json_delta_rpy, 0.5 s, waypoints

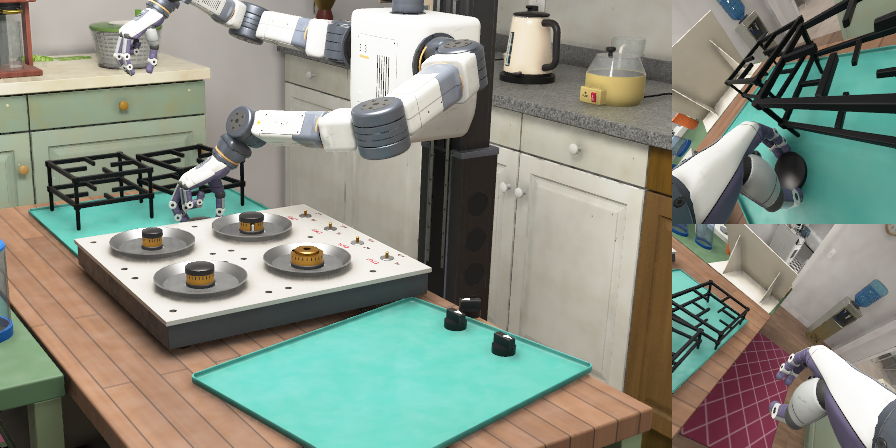R 530 -399 268, 0 -1 -100, 100 1 0, 31, tips 15 24 124, 24 69 126, 6 69 125, -10 40 66, -21 39 60. L 569 18 18, 1 0 -100, -87 50 0, 51, tips 15 -9 125, 24 -75 126, 6 -76 125, -10 -40 65, -21 -40 58. Base. Camera 1359 1857 628, -50 -82 -30, -86 52 1

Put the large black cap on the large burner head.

{"right": {"position": {"x": -0.1, "y": 0.0, "z": 0.5}, "grip": 0.33, "thumb": {"thumb_x": 0.2, "thumb_y": -0.1, "thumb_z": 0.1}, "index": {"index_x": 0.0, "index_y": 0.2, "index_z": 0.0}, "middle": {"middle_x": 0.2, "middle_y": -0.1, "middle_z": 0.3}, "ring": {"ring_x": -0.1, "ring_y": 0.0, "ring_z": -0.5}, "little": {"little_x": 0.3, "little_y": 0.0, "little_z": 0.1}}, "left": {"position": {"x": 0.2, "y": 0.4, "z": 10.1}, "rotation": {"roll": -0.3, "pitch": 0.6, "yaw": 0.0}, "grip": 0.36, "thumb": {"thumb_x": 1.0, "thumb_y": -22.5, "thumb_z": -3.0}, "index": {"index_x": -0.8, "index_y": 13.4, "index_z": -2.1}, "middle": {"middle_x": 0.0, "middle_y": 11.4, "middle_z": -2.1}, "ring": {"ring_x": 0.1, "ring_y": 0.1, "ring_z": -5.8}, "little": {"little_x": 0.9, "little_y": -1.0, "little_z": -3.2}}, "base": {"forward": 0.0, "left": -0.5, "turn_left": 0.0}}
